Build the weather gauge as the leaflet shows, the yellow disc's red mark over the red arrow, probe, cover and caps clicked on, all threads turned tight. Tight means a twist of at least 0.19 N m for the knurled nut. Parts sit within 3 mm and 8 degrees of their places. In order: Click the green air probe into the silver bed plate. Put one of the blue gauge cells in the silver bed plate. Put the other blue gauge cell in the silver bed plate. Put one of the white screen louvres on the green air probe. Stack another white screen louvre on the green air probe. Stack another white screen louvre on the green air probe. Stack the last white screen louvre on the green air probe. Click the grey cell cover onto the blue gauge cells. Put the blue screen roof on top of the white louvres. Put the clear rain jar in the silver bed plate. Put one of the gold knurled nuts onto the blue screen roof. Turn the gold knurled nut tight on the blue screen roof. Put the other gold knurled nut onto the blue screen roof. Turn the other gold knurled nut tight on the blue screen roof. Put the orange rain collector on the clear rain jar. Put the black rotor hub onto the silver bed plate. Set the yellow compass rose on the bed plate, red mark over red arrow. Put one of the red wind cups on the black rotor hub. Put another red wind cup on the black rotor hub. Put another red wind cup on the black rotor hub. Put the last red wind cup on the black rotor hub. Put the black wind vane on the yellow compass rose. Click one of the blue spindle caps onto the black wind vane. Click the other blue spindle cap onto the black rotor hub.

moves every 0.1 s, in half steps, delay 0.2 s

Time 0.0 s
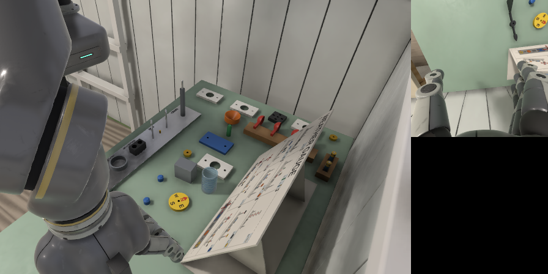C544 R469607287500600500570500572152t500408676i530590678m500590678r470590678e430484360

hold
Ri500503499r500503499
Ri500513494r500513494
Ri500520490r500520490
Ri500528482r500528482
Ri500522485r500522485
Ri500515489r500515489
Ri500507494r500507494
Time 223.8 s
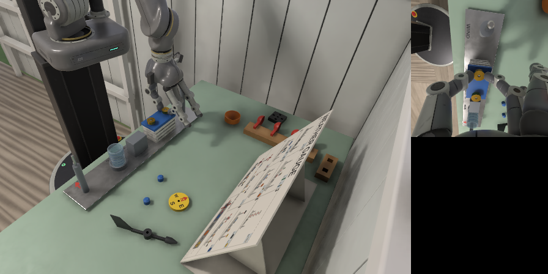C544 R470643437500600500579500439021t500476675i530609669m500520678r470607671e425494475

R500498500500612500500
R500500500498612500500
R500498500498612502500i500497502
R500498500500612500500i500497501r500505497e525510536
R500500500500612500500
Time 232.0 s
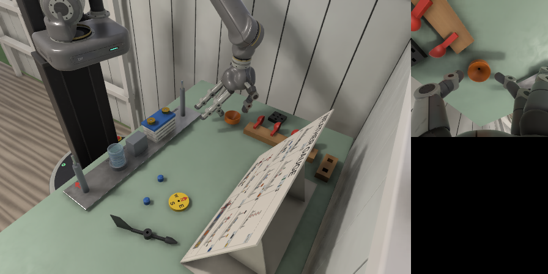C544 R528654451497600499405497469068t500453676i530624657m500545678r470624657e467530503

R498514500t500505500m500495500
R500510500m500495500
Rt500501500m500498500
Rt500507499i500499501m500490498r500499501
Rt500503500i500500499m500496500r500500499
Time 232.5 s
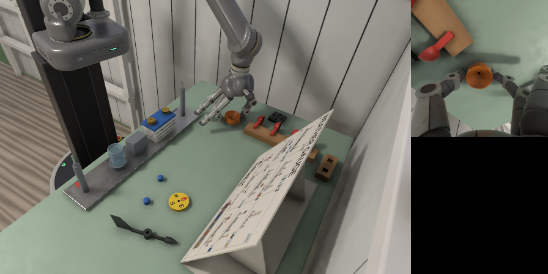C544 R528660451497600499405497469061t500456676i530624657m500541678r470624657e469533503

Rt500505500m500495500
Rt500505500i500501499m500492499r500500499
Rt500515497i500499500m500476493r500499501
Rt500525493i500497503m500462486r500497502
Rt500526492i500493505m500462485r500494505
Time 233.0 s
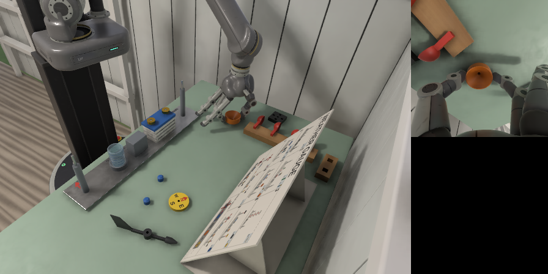C544 R528660451497600499405497469053t500460676i530620661m500536678r470620661e469533503

Ri500493505m500464487r500493505
Rt500524493i500493505m500466488r500495503
Rt500523494i500492505m500467489r500496502
Rt500522494i500492505m500468489r500494504
Rt500521495m500469490r500492505
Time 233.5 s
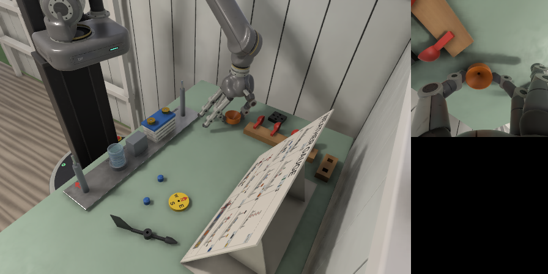C544 R528660451497600499405497469049t500461675i530612667m500534677r470611668e469533503

Ri500494503m500470490r500492505
R500494500t500520495r500496502
R500490500i500495502r500498501
R498484500i500495502m500470491r500498501
R498478500i500495502r500498501
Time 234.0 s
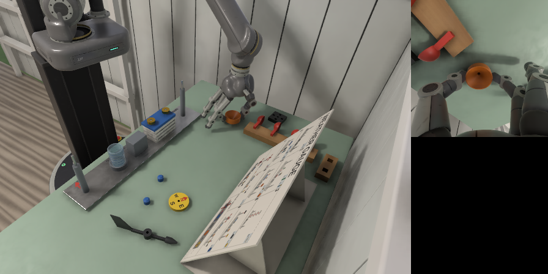C544 R528660451497600499405497469050t500461675i530601673m500534677r470602674e469533503

R497460497
R490440492
R468426479
R446424466i500499501m500471491r500498500
R426438452502502500500
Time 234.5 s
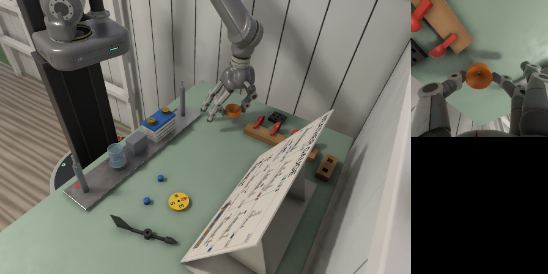C544 R527651450498600499405497470050t500461675i530596676m500534678r470600675e465527503

R412456444r500498501
R405470439500502502500t500519496r500497501
R403480436500502502500
R401488436
R401492436500502502500
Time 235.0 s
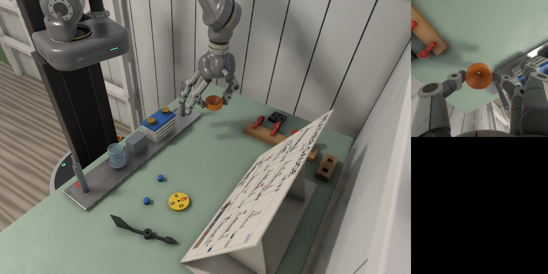C544 R507635437498600499404498471050t500461675i530595677m500534678r470597675e452511498

R401492436
R403492438500502502500
R403492436m500472492
R401490436500504500500
R401490436e477490464
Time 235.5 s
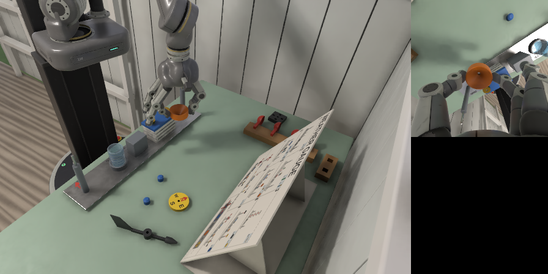C544 R479633419498600499404498472050t500461676i530595677m500534678r470594676e442503488

R403492438e479494463
R405496439500502502500t500517496m500473492
R407500439m500474492
R419514448500502502500
R437528460
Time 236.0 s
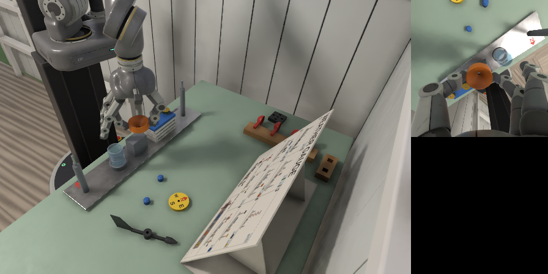C544 R452631401498600500403498474050t500461676i530595677m500535678r470594676e435500476

R464538476
R486538491500502500500
R496522499
hold
hold
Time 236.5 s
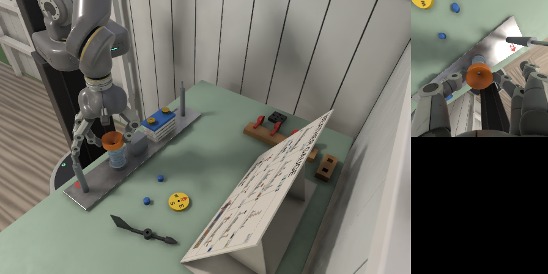C544 R437639392498600500403498475050t500461676i530595677m500535678r470594676e436503465

hold
hold
hold
R502502498498500500500
R504506499498498502500
R502508502
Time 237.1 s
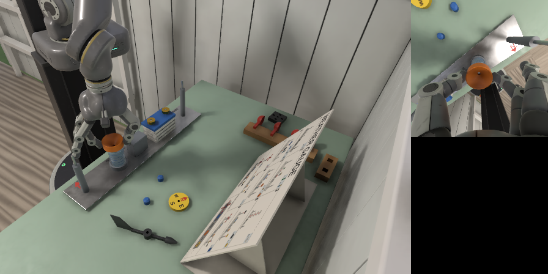C544 R437639392498600500403498475050t500461676i530595677m500535678r470594676e436503465

R499508504498500500500
R499508504
R500506500
hold
hold
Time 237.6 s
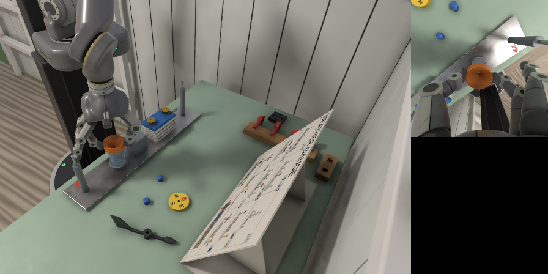C544 R438641392498600498403497475050t500461676i530595677m500535678r470594676e437504465

hold
R500500500
R500506500
R498510500
hold
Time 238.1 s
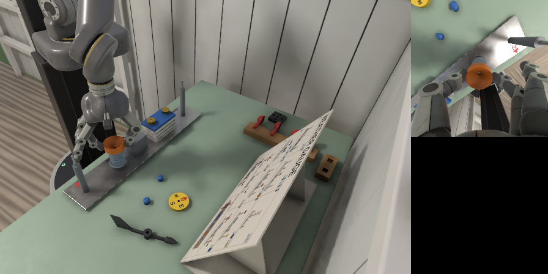C544 R438642392498600498403497475050t500461676i530595677m500535678r470594676e437504465

R500502500
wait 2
Rt500508498m500486497
Rt500499500m500499500
Rt500498500m500501500
R500502500t500498500m500503500
R500498500t500497500m500503500
R500490500t500494500i500509496m500507500r500509496
R504464501t500494500i500517491r500519490
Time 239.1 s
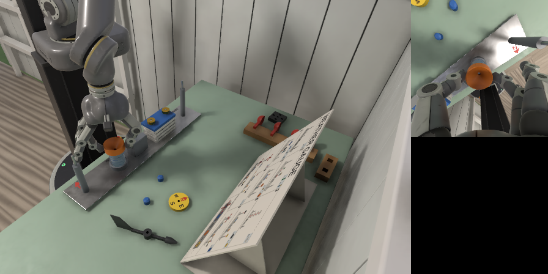C544 R438643392497600498403497475055t500459676i530595677m500538678r470594676e438505464

R513442505500502500500t500498500i500517490m500503500r500520489
R548446523502510500500i500514491r500517488
R585464541502518500500i500511492m500499500r500513490
R608486550500522500500t500501500i500511491
R613502555500522500500i500507494r500506495
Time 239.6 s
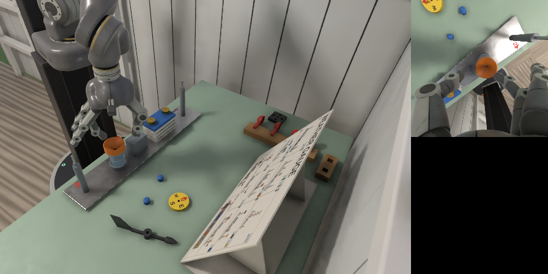C544 R445632395498600499402498480065t500455676i530615665m500543678r470616664e435501471

R613510553500522498500i500505496
R613512553502524498500i500505496
R613512553502522498500r500501499
R613510553500522498500
R612510552498522498500
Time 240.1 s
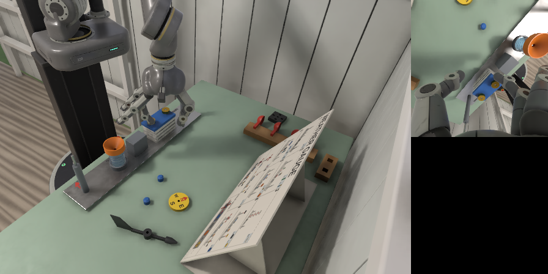C544 R476633410497600500400498503064t500455676i530624658m500542678r470624657e446506484

R611510554500522498500i500502498
R611510554500522498500
R613512553500522498500
R613510553500522498500
R612510550500522498500i500503497
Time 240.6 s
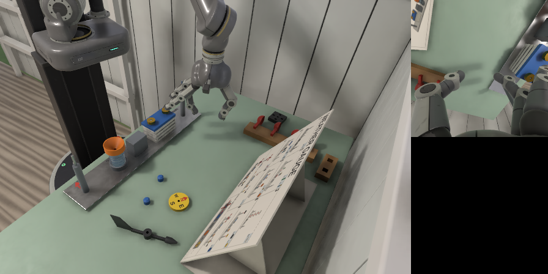C544 R508636426498600500403498525064t500455676i530623659m500542678r470624657e459518496

R612510550499522496500
R612510552499522496500
R612510552500522498500
R612512550500522498500
R605512545501520496500
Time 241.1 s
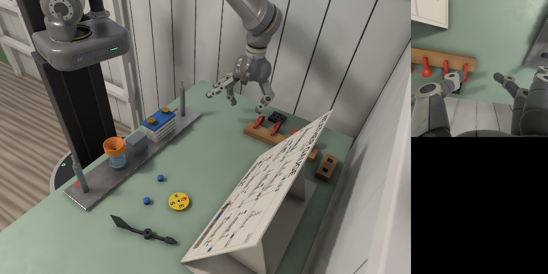C544 R540639441498600500411499546064t500455676i530622659m500542678r470624657e470535502

R598512541499520496500
R588522537499518496500
R577538533501514496500
R551548521501508496500
R523546505501504496500
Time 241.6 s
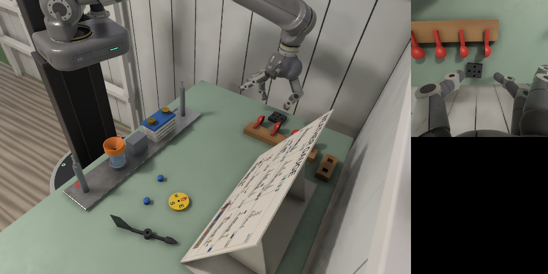C544 R567644454498600499422499562064t500455676i530622659m500542678r470624657e479557497

R507530497
hold
R500500498
hold
hold
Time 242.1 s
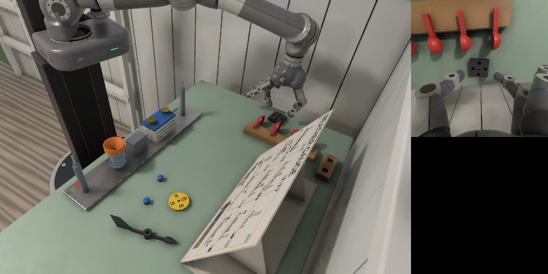C544 R572652456500600500424500565064t500455676i530622659m500542678r470624657e481568492

hold
hold
R500500498
hold
R498500498
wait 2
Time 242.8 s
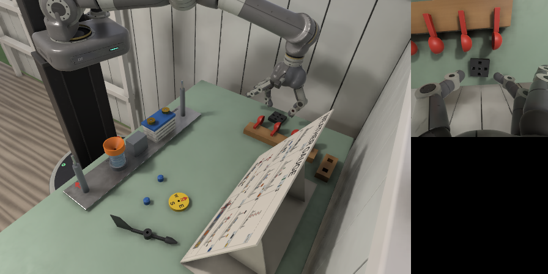C544 R572652456500600500424500565064t500455676i530622659m500542678r470624657e481567492

R498508500
R498520500
R498528500
R500532500
R500528500
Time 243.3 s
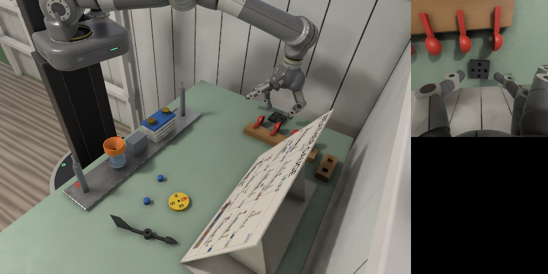C544 R572655456500600500424500564064t500455676i530622659m500542678r470624657e481568492

R500522500t500504500i500502498m500496500
R500516500t500505500m500495500
R500510500m500495500
Rt500505500i500503497m500496500
Rt500505500i500502498m500492499r500498502
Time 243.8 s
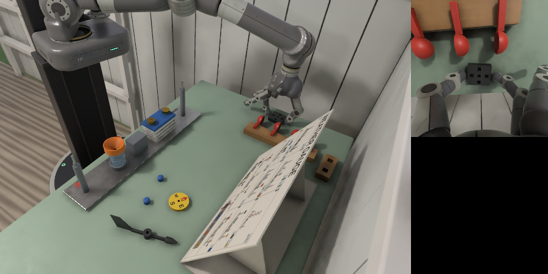C544 R572662456500600500424500565057t500458676i530621660m500539678r470624657e482572492

R500502498t500513497i500499500m500479495r500493506
Rt500523494i500496503m500466489r500493506
Rt500527491i500494505m500462485r500492506
Ri500495504r500492506
Rt500528491i500496503m500462485r500492506
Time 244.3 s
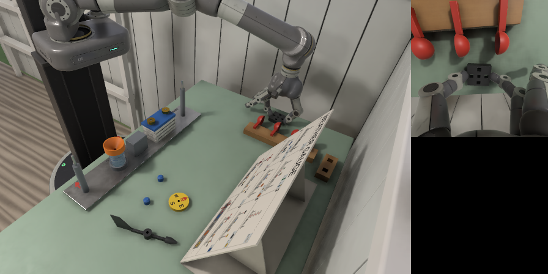C544 R572662456500600500424500565046t500463675i530615665m500532677r470619662e482572492

Ri500496502r500492505
Ri500497502r500492505
Ri500498501r500492505
Ri500495503r500492505
Ri500495503r500492504
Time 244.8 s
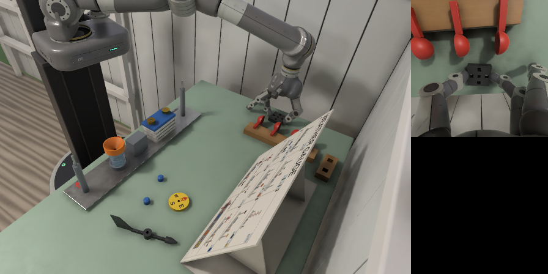C544 R572662456500600500424500565045t500464675i530609670m500532677r470607670e482572492

R500500502
Ri500496502r500496502
Rr500496502
hold
Ri500497501
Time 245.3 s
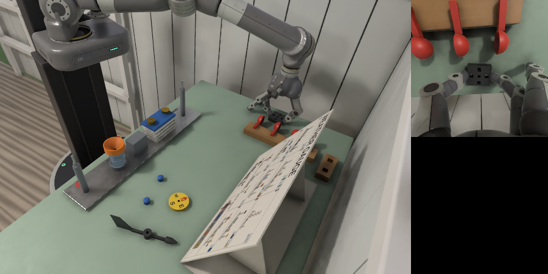C544 R572662456500600500424500565045t500464675i530603673m500532677r470598675e482572492

hold
R500498500i500497501
R500494500i500496502
R498486500
R498480500
R494468501
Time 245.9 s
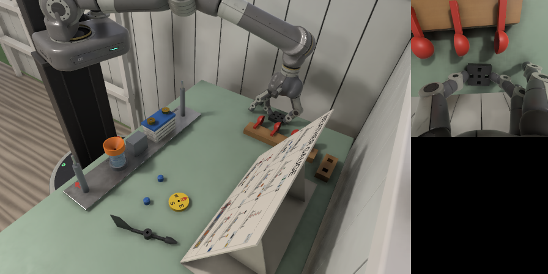C544 R572661456500600500424500565045t500464675i530597675m500532677r470595677e482572492

R486450499
R469438500500498500500e489444541
R447442501e482428555
R432450502
R416452500500498502500
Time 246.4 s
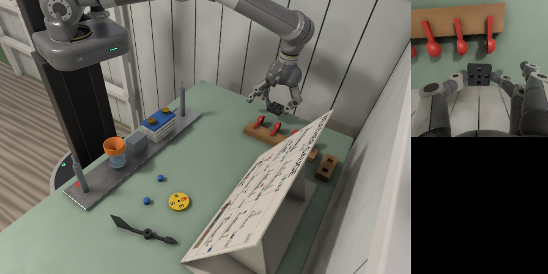C544 R566649456501600500423501564045t500464675i530595676m500532677r470595677e480562498

R402452500
R392452499500498502500
R388452499499496504500
R384450498
R384450500499498504500
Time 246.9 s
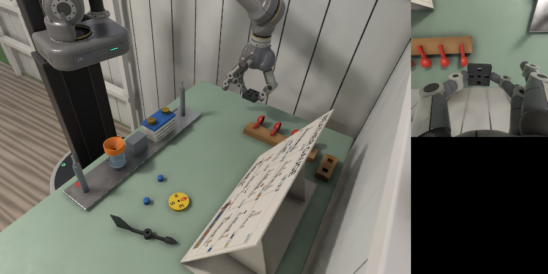C544 R541636455502600500422501562045t500464675i530595676m500532677r470595677e469537513

R384450500
R384450498501498504500
R384450498501496504500
R384452498
R388464499500498502500
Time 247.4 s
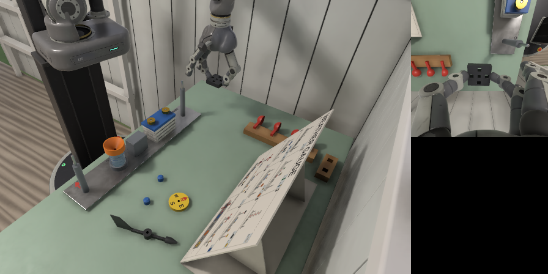C544 R508622455501600500420501560045t500464675i530595676m500532677r470595677e448513520

R400482499500496502500
R427506499
R462528498
R488532497
R498516500
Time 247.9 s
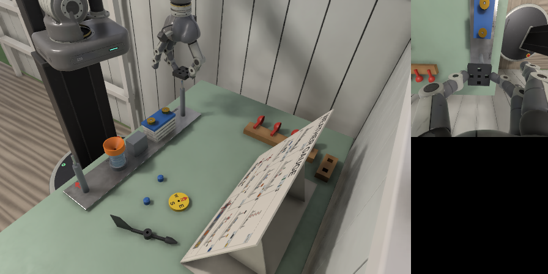C544 R483618455502600500419501558045t500464675i530595676m500532677r470595677e427498520

hold
hold
hold
hold
R502502500502500500500
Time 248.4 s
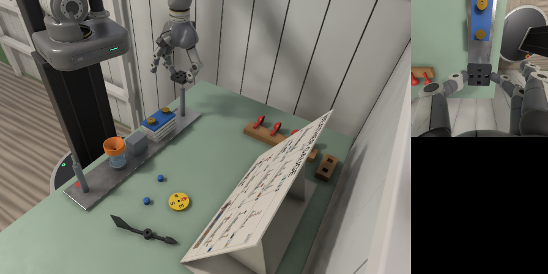C544 R482621455500600500419500558045t500464675i530595676m500532677r470595677e429499520

R502506500
R504508501502500500500
R503508503
R500508502
R498508500
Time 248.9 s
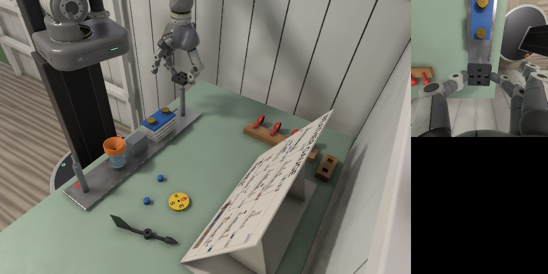C544 R483622455500600501419499558045t500464675i530595676m500532677r470595677e430500519

hold
hold
Rt500526492i500499500
hold
hold
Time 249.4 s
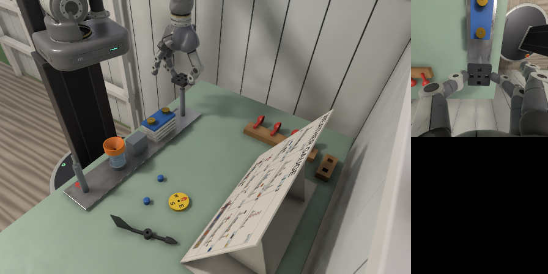C544 R483624455500600501419499558045t500464675i530594677m500533677r470595677e431500519

R500504500
R500510500
R500512500
R500510500
R500510500
R500510500
R500510500
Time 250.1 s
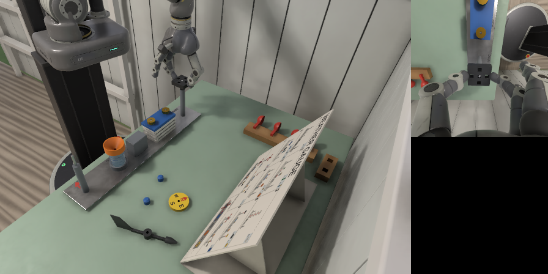C544 R483626455500600501419499558045t500464675i530594676m500533677r470595677e433501519

R500510500
R498510498
R498510498
R500510500
R500510500
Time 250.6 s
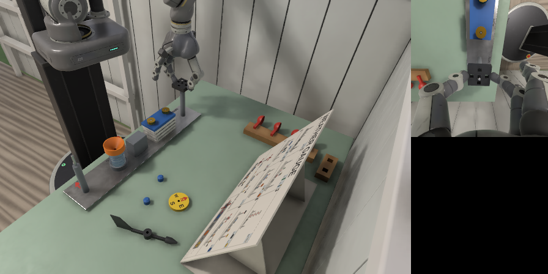C544 R483629455500600501419499558045t500464675i530594676m500533677r470595677e435502519

R500508500
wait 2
R500500500t500514497m500478494
Rt500501500m500498500
Rt500499500m500501500
Rt500498500m500502500
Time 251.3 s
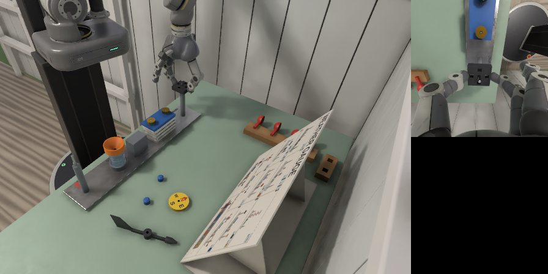C544 R483631455500600501419499558046t500463675i530594676m500533678r470595677e436503519

R500498500t500497500m500503500
R500492500t500495500i500507497m500505500r500507497
R500480500t500494500i500518490m500506500r500517491
R500470500t500496500i500523486m500504500r500521487
R500472500i500518488r500519487
R498478500i500513490r500512491
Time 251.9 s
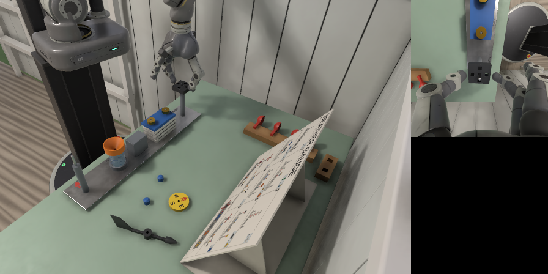C544 R483628455500600501419499558059t500458675i530605671m500540678r470605672e435502519

R500486500i500509493r500509492
Rr500506495
hold
Ri500501499
Rt500500501
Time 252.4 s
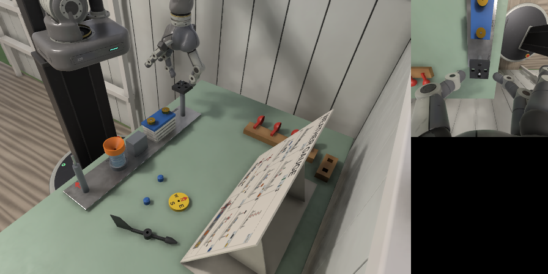C544 R483624455500600501419499558060t500457675i530624658m500541678r470624658e431500519

Rt500493503m500508502
Rt500478505m500523504
Rt500461503m500534503
Rt500458498m500541498
Rt500472496
Rt500486496
